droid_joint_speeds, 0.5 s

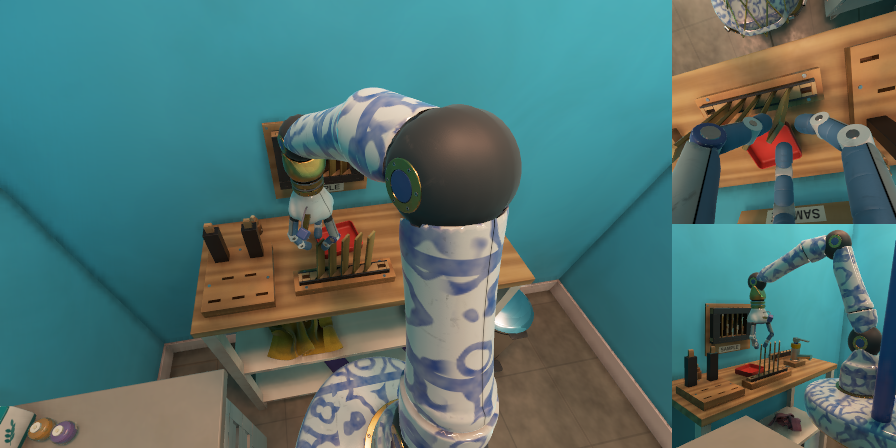R joints -4 17 14 105 -6 63 -25, 455 100 172, -6 -5 -100, 71 70 -8, 26, tips 0 -22 147, 18 10 147, -18 10 147. Torso joints 525. Base. Camera 18 137 708, 66 -12 -74, -18 -98 0

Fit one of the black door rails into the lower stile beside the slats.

[-0.05, 0.06, 0.10, -0.30, -0.03, 0.21, -0.31, 0.62, 0.000, -0.015, 0.000, 0.014, 0.008, -0.002, -0.014, 0.008, -0.002, 0.000, 0.000, 0.000, 0.000]
